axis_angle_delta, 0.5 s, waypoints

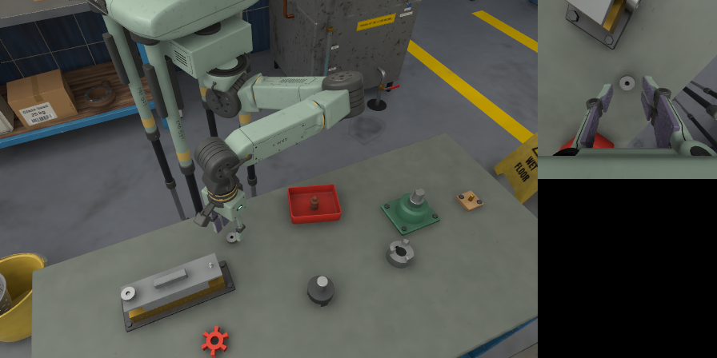R 532 -263 914, 0 0 -100, -98 -19 0, 46. Base. Camera 958 -509 1670, -48 43 -77, 68 73 -2

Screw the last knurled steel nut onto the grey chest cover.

position: 0.1 -0.1 -3.1; rotation: 0.00 0.00 1.00 32.9
